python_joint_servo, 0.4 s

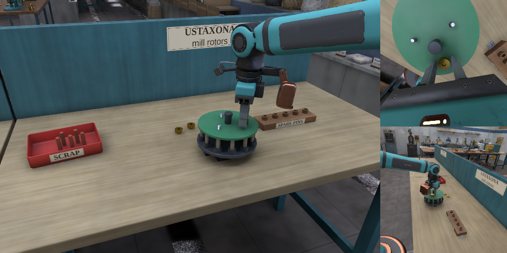R joints 16 -7 112 0 75 144, 557 -139 911, 0 0 -100, 36 -93 0, 37. Base. Camera 225 545 1294, 53 -70 -48, -79 -61 0
arm.servo_j([0.271, -0.123, 1.958, -0.003, 1.305, 2.507])
arm.gripper.move(0.037)
base.move(0.000, 0.000, 0.000)

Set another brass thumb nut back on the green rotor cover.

arm.servo_j([0.271, -0.125, 1.936, -0.003, 1.330, 2.461])
